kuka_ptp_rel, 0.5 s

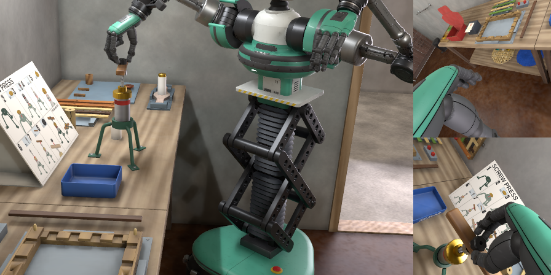R joints 128 38 -113 89 81 -74 70, 603 -184 1129, 0 1 -100, 94 -33 0, 25, tips 13 25 124, 24 65 126, 6 64 126, -10 43 56, -22 42 51. L joints 40 81 7 114 83 -97 22, 417 398 1198, 0 0 -100, -100 0 0, 96, tips 15 12 123, 21 -106 124, 4 -106 125, -13 -107 122, -28 -104 102. Torso joints 273. Base. Camera 1638 1009 1472, -73 -59 -35, -65 76 5

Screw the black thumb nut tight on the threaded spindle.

R: PTP_REL {A1 -13.29, A2 6.97, A3 15.98, A4 -10.62, A5 25.76, A6 9.00, A7 -75.16}
R: GRIP(31.0)
R: SET_thumb({thumb_x 1.4, thumb_y 0.8, thumb_z 0.0})
R: SET_index({index_x 0.0, index_y 2.1, index_z 0.0})
R: SET_middle({middle_x 1.0, middle_y 3.3, middle_z -0.2})
R: SET_ring({ring_x 0.1, ring_y -1.8, ring_z 6.5})
R: SET_little({little_x -0.2, little_y -1.3, little_z 5.7})
L: PTP_REL {A1 0.05, A2 0.06, A3 -0.10, A4 -0.07, A5 0.04, A6 0.08, A7 -0.04}
